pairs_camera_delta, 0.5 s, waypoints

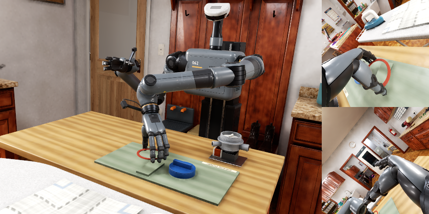R -187 -202 1250, 34 20 -92, -93 -5 -35, 96, tips 17 -13 122, 29 106 123, 6 107 125, -18 107 121. L -37 159 961, -5 97 22, -39 -22 89, 92, tips 17 7 123, 28 -100 124, 6 -102 125, -17 -94 121. Base. Camera 455, 6 -97 -24

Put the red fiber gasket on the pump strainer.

R: position x=+0 y=+0 z=+0 | L: position x=+164 y=-88 z=+45 rotation rx=+1.3 ry=-6.6 rz=-2.4 grip=-15 thumb thumb_x=+0 thumb_y=-8 thumb_z=+2 index index_x=-1 index_y=+6 index_z=+2 middle middle_x=+0 middle_y=+2 middle_z=+0 ring ring_x=+0 ring_y=+1 ring_z=+0 | base forward=+0 left=+0 turn_left=+0.0
